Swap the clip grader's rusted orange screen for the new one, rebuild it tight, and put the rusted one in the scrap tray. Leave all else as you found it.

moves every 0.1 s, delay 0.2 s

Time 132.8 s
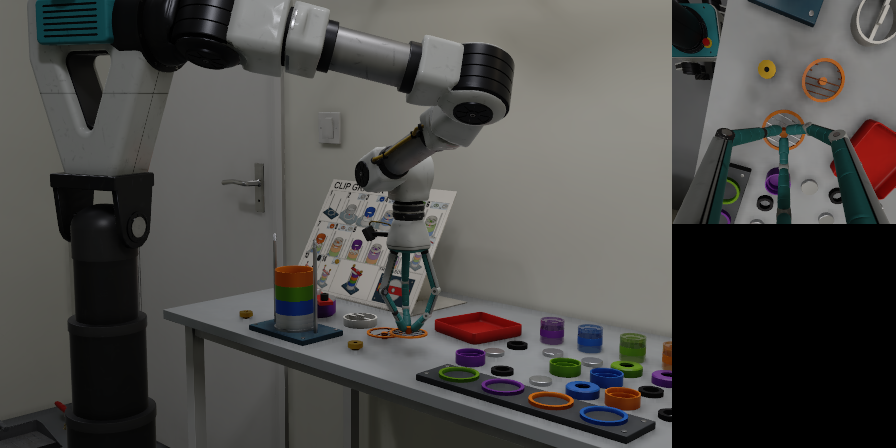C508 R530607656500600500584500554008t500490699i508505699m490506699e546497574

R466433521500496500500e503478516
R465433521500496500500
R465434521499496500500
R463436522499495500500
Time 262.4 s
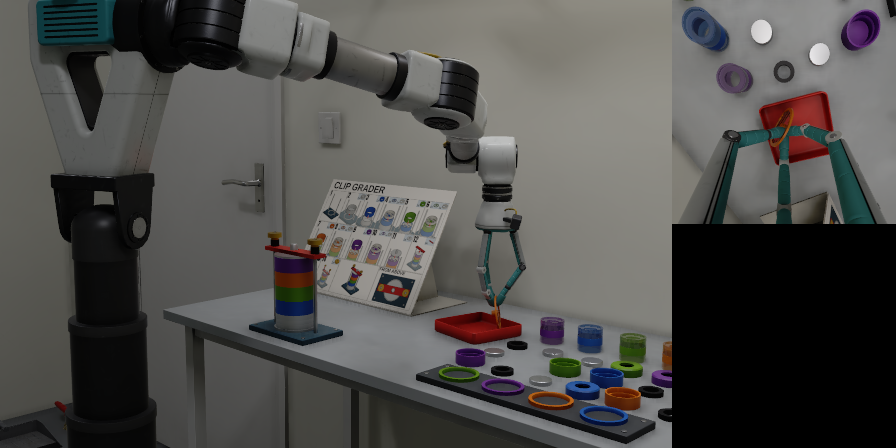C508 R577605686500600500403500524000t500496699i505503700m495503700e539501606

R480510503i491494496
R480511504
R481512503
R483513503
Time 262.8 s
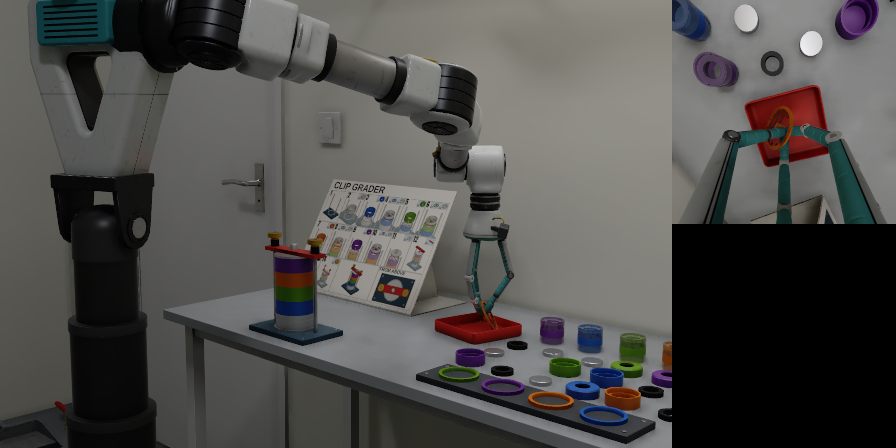C508 R571610687500600500403500524000t500496700i505504700m495503700e538503606

R485513502
R487513502t500505498i495496497m506496497
R490511502
R493510501
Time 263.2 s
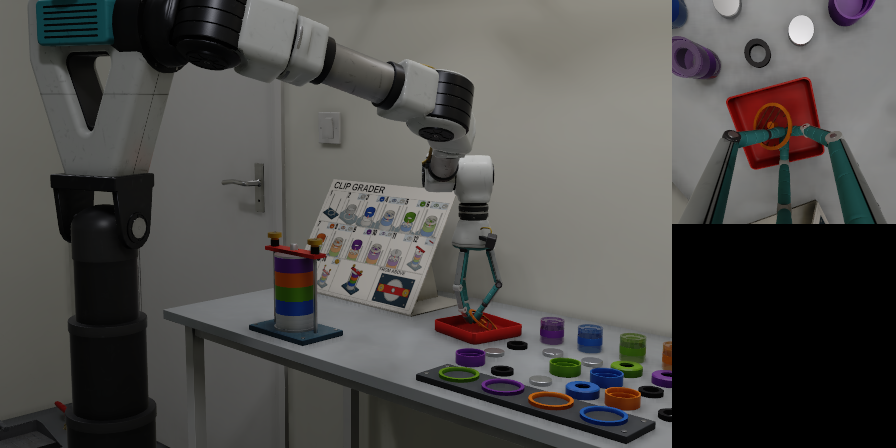C508 R566614688500600500403500524000t500496700i505504700m495503700e537505607

R495506500t500504498i495496498m506496498
hold
hold
hold
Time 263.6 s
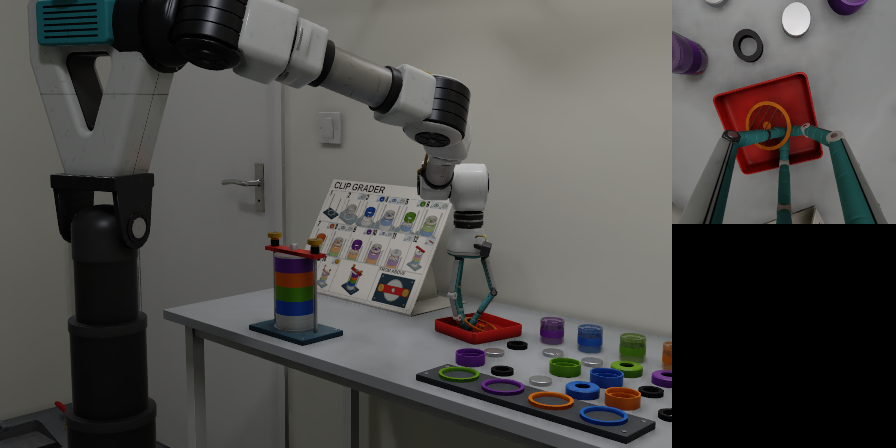C508 R564618689500600500403500524000t500496699i505504699m495504700e536508608

hold
Rt500502499i496498498m504498498
Rt500495500i503501499m497502499
Rt500487500i510506500m490506500
Rt500485500i512507500m488507500
Ri509505501
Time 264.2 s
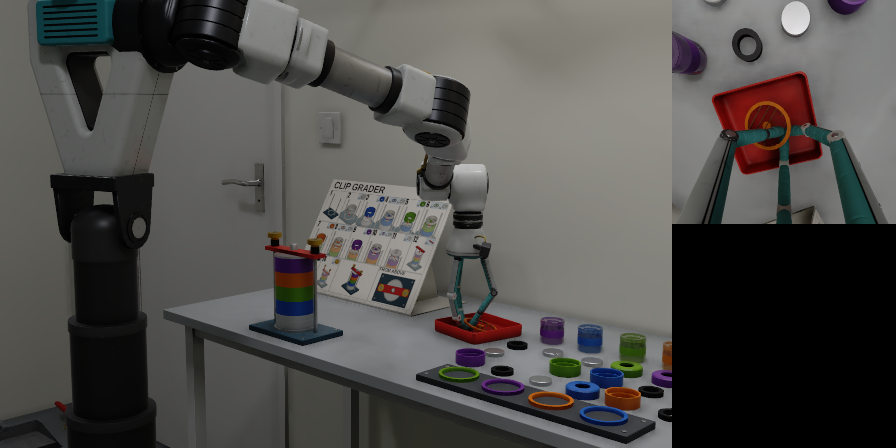C508 R563618689500600500403500524000t500494699i506504699m494504699e536508608

Rt500496500m496502500
hold
hold
R499496499
R499492499
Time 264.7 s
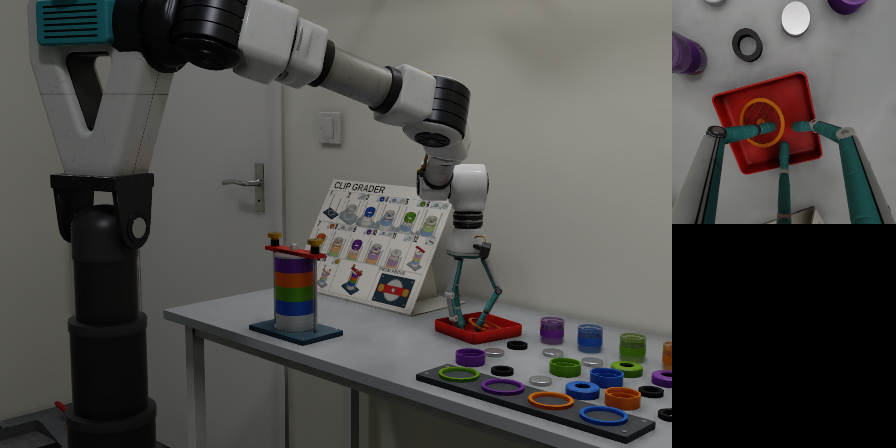C508 R563618689500600500403500524028t500479699i517510700m483510699e536508608

R499487500
R498483500
R498482499
R498483499
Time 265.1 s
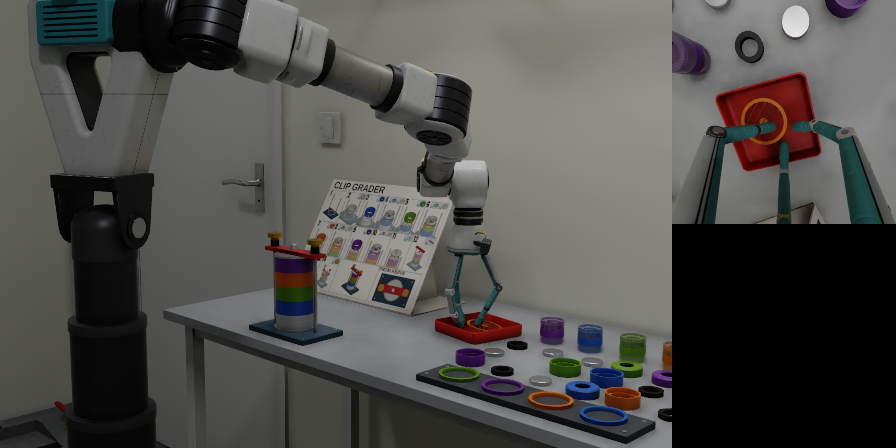C508 R564616689500600500403500524028t500479699i517510700m483510699e536507608

R499487499e502493501
hold
hold
hold
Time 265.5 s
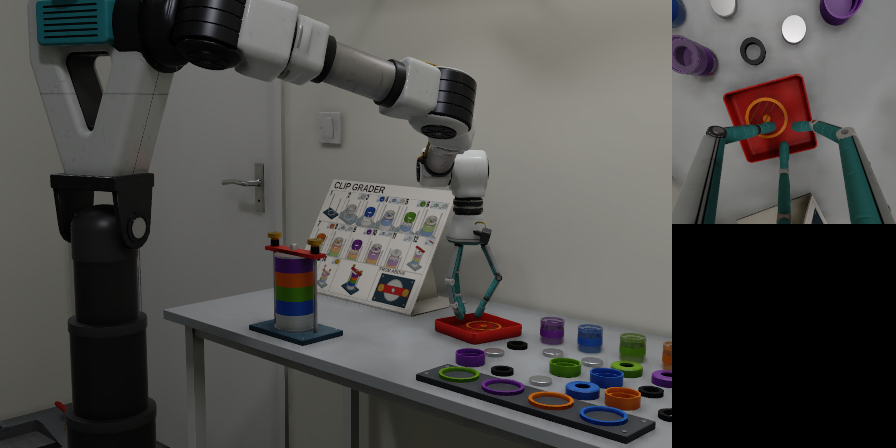C508 R564611689500600500403500524028t500479699i517510700m483510699e538504606

hold
R498489499t500494500i506503500m494503500
R498479499t500489500i510506500m490506500
R499462500t500485500i514508500m486508500
R499449499t500485500i513508500m487507500
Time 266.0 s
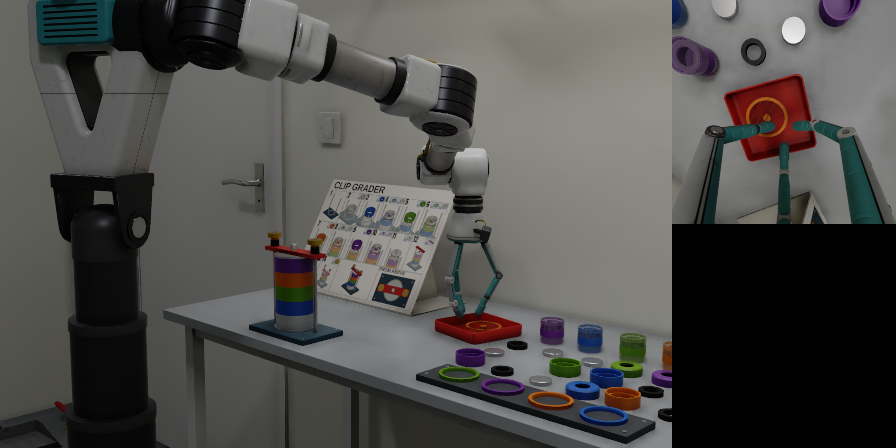C508 R563609689500600500403500524035t500476699i521512700m479512700e538503606

R499440500
R498439499e509474491
R498449499e507477496
R498462499
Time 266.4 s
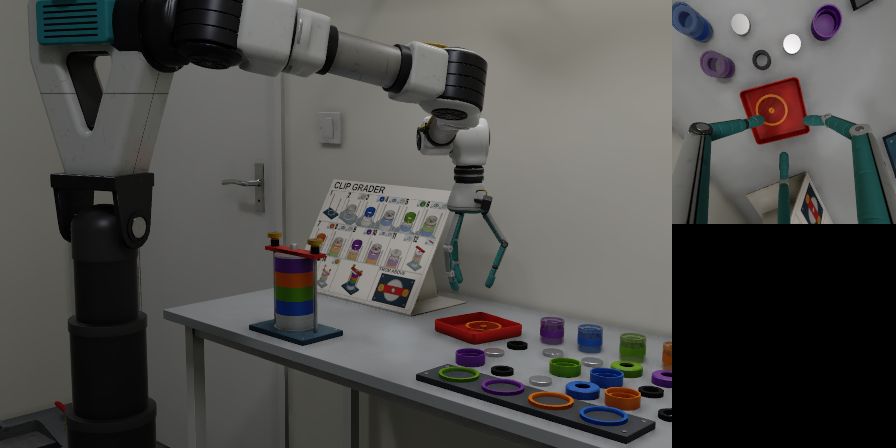C508 R564596689501600500403500524067t500459699i534520700m466520700e541497602

R498478499
hold
hold
hold
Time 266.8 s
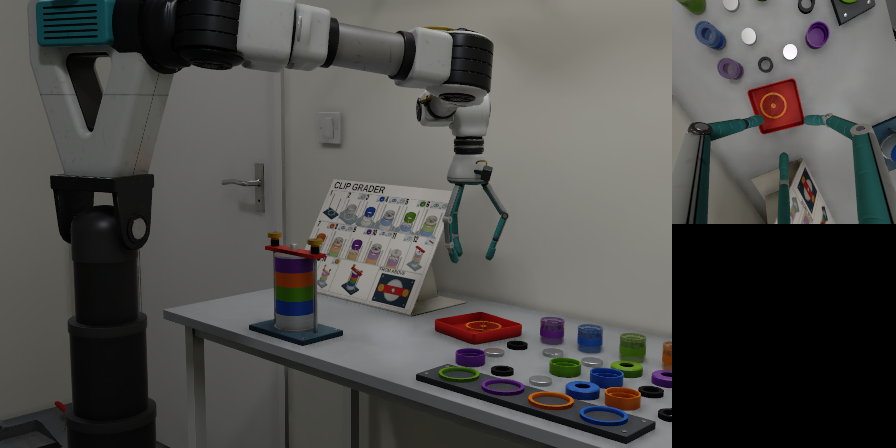C508 R563581689500600500403500524070t500458699i535521700m465520699e544490600

hold
hold
hold
hold
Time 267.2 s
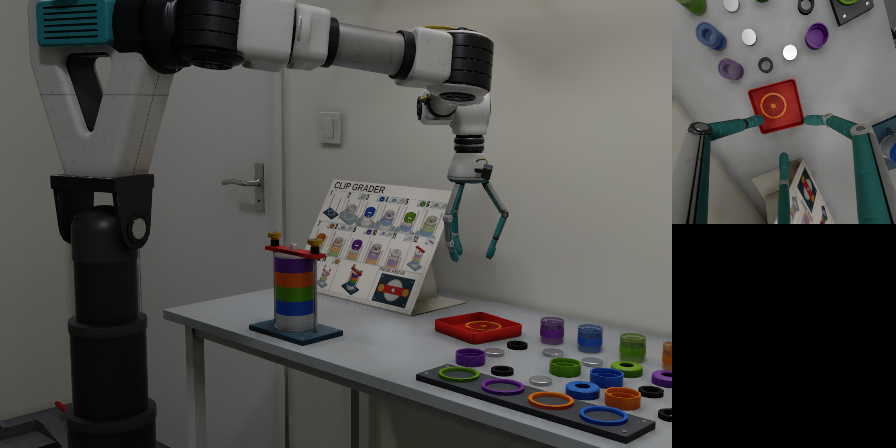C508 R563581689500600500403500524070t500458699i535521700m465520699e544490600

hold
hold
hold
hold
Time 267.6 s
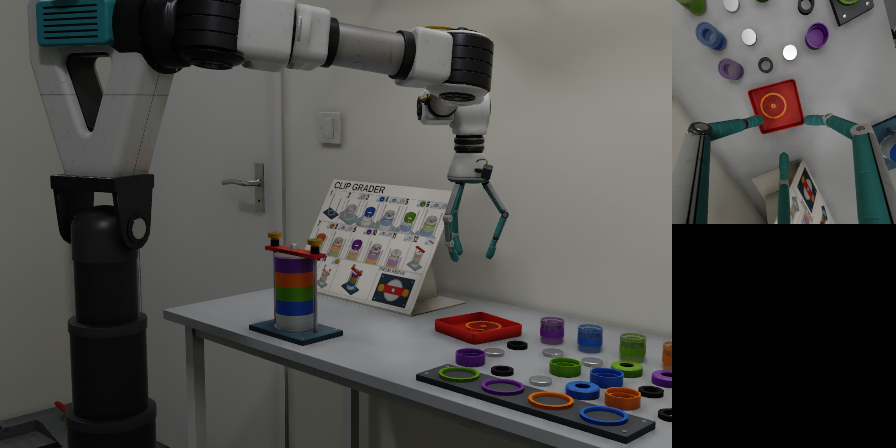C508 R563581689500600500403500524070t500458699i535521700m465520699e544490600

done
